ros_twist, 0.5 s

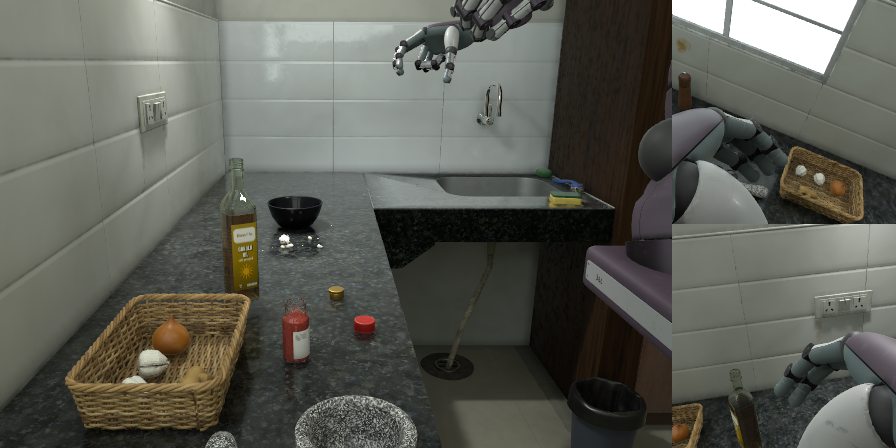R 455 -421 449, 41 56 -72, 89 -43 17, 83, tips 15 -7 143, 24 91 141, 6 92 141, -9 32 70, -22 32 63. L 463 143 524, 32 -69 -65, -85 -52 13, 104, tips 15 17 140, 21 -101 141, 4 -102 140, -12 -102 136, -28 -104 121. Camera 642 752 467, -1 -96 -27, -100 1 0

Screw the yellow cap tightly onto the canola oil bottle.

right_twist: {linear: {x: 0.084, y: 0.037, z: -0.169}, angular: {x: -0.42, y: 0.27, z: 0.38}}
right_gripper: {position: 0.058}
right_thumb: {thumb_x: 0.000, thumb_y: 0.023, thumb_z: 0.000}
right_index: {index_x: 0.000, index_y: -0.021, index_z: -0.001}
right_middle: {middle_x: 0.001, middle_y: -0.021, middle_z: -0.001}
right_ring: {ring_x: 0.000, ring_y: 0.000, ring_z: 0.000}
right_little: {little_x: 0.000, little_y: 0.001, little_z: -0.002}
left_twist: {linear: {x: 0.174, y: -0.160, z: -0.140}, angular: {x: -0.24, y: 0.08, z: -0.31}}
left_gripper: {position: 0.082}
left_thumb: {thumb_x: 0.000, thumb_y: -0.020, thumb_z: 0.003}
left_index: {index_x: 0.000, index_y: 0.013, index_z: 0.001}
left_middle: {middle_x: 0.000, middle_y: 0.010, middle_z: 0.000}
left_ring: {ring_x: 0.000, ring_y: 0.000, ring_z: 0.000}
left_little: {little_x: 0.000, little_y: 0.000, little_z: 0.000}
